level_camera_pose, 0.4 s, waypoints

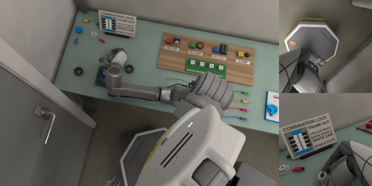R -140 1102 553, -51 68 53, 74 3 67, 11, tips 15 28 134, 17 64 136, 7 47 80, -11 43 71. L -123 1192 -97, 63 -2 78, -13 -99 9, 104, tips 9 10 133, 25 -112 135, 6 -113 135, -11 -113 131. Base. Camera 1920, 1 96 28, 100 -1 0
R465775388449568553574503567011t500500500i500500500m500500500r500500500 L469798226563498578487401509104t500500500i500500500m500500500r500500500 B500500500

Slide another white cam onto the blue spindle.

R465776388449568553574503567000t501516496i502485495m500500495r500500495 L469798226563499578487401509104
